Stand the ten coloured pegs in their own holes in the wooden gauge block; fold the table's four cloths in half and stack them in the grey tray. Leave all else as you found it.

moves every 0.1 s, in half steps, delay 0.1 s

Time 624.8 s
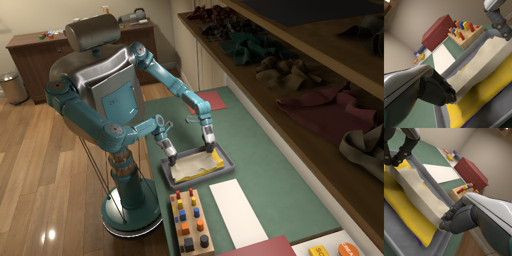C538 R459745495500600500554500416000t516536625i522549625m507548626e409671458 L506744515500600500465500594000t515464625i521452625m508451627e464697601

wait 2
R499502503 L501502502
R500504504 L502504504
R498506505499500498500 L501508506
R499508507 L499510507
R499510510 L500512509
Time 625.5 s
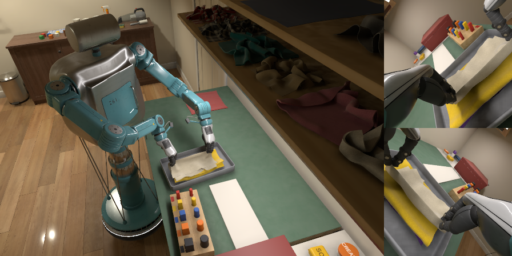C538 R459745495500600500554500416000t516536625i522549625m507548626e409672459 L506745515500600500465500594000t515464625i521452625m508451627e464697602

R500514512 L501512511
R499514510 L500514509
R498514508 L499514507
R500514504 L500514504
R499514503 L499512503
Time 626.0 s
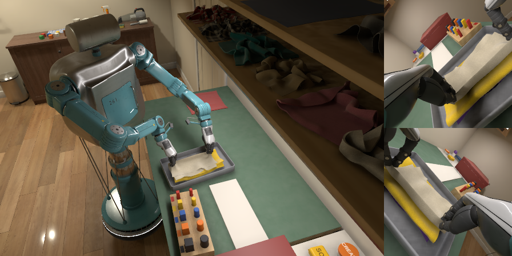C538 R459748498501600500554499416000t516536625i522549625m507548626e409674461 L505748518500600500465500594000t515464625i521452625m508451627e463698603

R498510501 L498508501
R500506500 L500506500
hold
hold
hold
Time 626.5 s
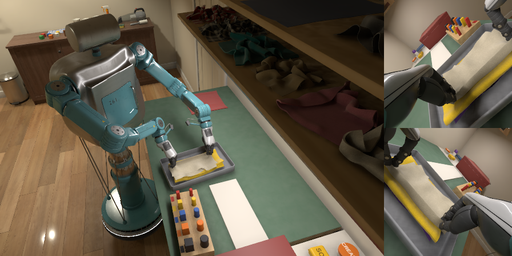C538 R459751498501600500554499416000t516536625i522549625m507548626e409675462 L505750518500600500465500594000t515464625i521452625m508451627e463698603

hold
Rt501524490i498488494m498495496 Lt503476490i499510495m497507495
R500500500t500506496i499504499m498507499 Lt501493496i500495500m497495498
Rt499491499i500516501m499520501 Lt500509499i500482501m497484499
Rt499486500i499519500m499515500 Lt500514500i499482501m498484500
Rt499485501i499516500m499514500 Lt500515501i499484500m499485500
Rt499493500i499507499m499506499 Lt500507500i500493499m499493499
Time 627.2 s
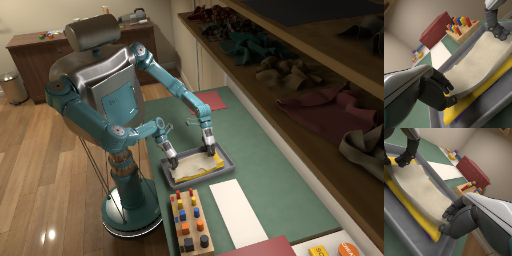C538 R459751498501600500554499416023t515528624i521566626m505565625e409675462 L505750518500600500465500594022t515472624i521435626m504435626e463698603

Rt500498500i500502500m500503500 Lm500497500
hold
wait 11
R500496500 L500496500
R500490500 L500490500501500502500
R500482500 L500484500
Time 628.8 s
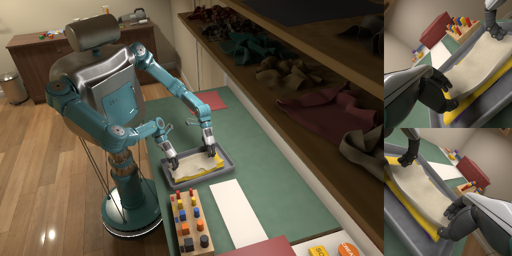C538 R459750498501600500554499416031t515524624i521570625m505570625e409675462 L505750518500600500465500594031t515476624i521430625m504430626e463698603

R499478498503500501500 L501478497
R502472495e504478486 L502472495
R502468492 L504468491
R505468488 L505468488
R505470488 L506468485
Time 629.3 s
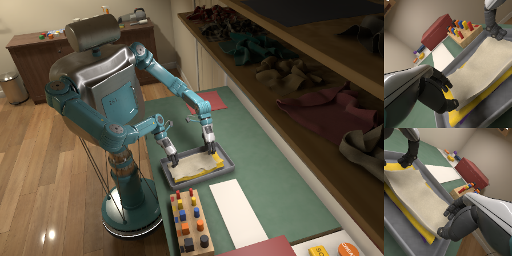C538 R459744497501600501554500416031t515524624i521570625m505570625e410671459 L506744517500600500465500594031t515476624i521430625m504430626e464697603

R505472488 L506472485
R503478489 L504476486
R504482491 L504484491
R503488494 L503488494
R503494496 L503494496
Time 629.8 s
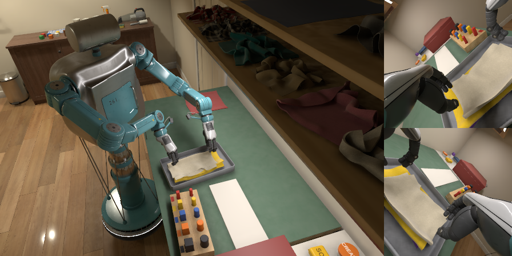C538 R460737494500600501554500416031t515524624i521570625m505570625e409668456 L507737514500600500465500594031t515476624i521430625m504430626e467695600

hold
R500500500
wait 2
R500504500t500506500i500495500m500495500 L500504500t500495500i500504500m500506499
R501508502 L498508501i500509500
R501514502t500505500i500495500m500495500 L497514499t500495500i500503500m500505500
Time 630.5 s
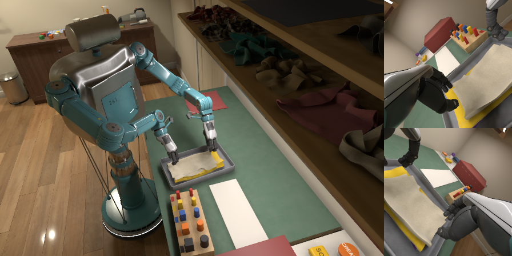C538 R461737494500600501554500416029t515525624i521569625m505569625e409667456 L507737513500600500465500594028t515475624i521431625m504432625e467694599

R501518502498500501500t500504500i500495500m500495500 L497518499t500496500i500504500m500504500
R504522503t500502499i500498499m500499499 L497522499t500496500i500503500
R504524503t501511497i500493498m500496499 L496526500t500501500i500499500m499500500
R504526503t500501500i500499500m499500500 L496528500t500494498i499503499m500502499
R504528503t500507498i500495499m500497499e501508511 L496528500t500499500i500501500m500501500
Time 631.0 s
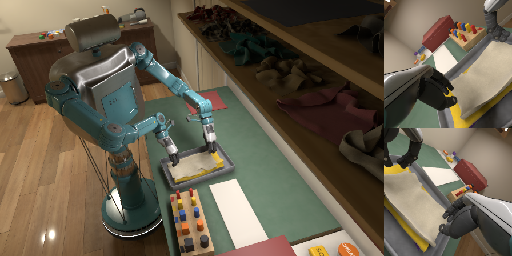C538 R461742494500600500554500416013t516534623i521561624m505562625e410670458 L507742513499600500465500594016t515469624i522438625m504438625e466696599

R504526503t501513495i499491497m500495498 L496528500499498498500t500496499i500502500
R504526503t500498500i500501500m500500501 L496528500t501490497i500506498m500503499
R502528504t500500501i500501500m500500501 L497526499t502483494i499511496m500506498
R501528502t499491503i500505502m500503501 L500524500t501487496i499508497m500505498
R500524500t500500501i500499500m500499499 L500522500t499509503i500494502m500498501
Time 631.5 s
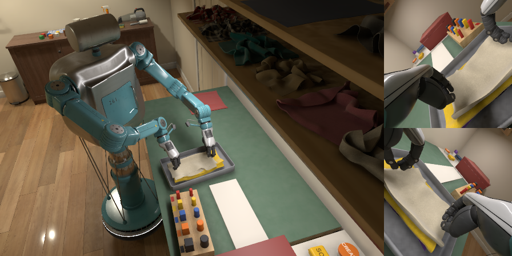C538 R462749495500600500554500416005t516539622i521557624m504560625e410673461 L506749513500600500464500593000t516457621i521445623m504442624e463698599

R500518500t499495502i500503502m500501501 L500518500t499512504i501494503m500495502
R500514500i500502501 L500514500
R500510500m500501501 L500510500
R500506500
Rt500499500
